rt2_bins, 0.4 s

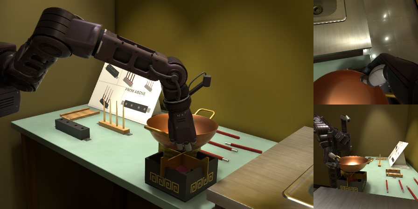R 143 -654 169, 70 16 -69, -58 -44 -69, 0, tips 13 34 104, 18 44 106, 5 46 104, -11 45 102, -24 40 92. Base. Camera -622 -954 502, 85 44 -28, 47 -88 2

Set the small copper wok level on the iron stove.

0 127 127 121 128 127 127 255 129 127 128 128 128 128 128 128 128 128 128 128 129 128 127 128 128 128
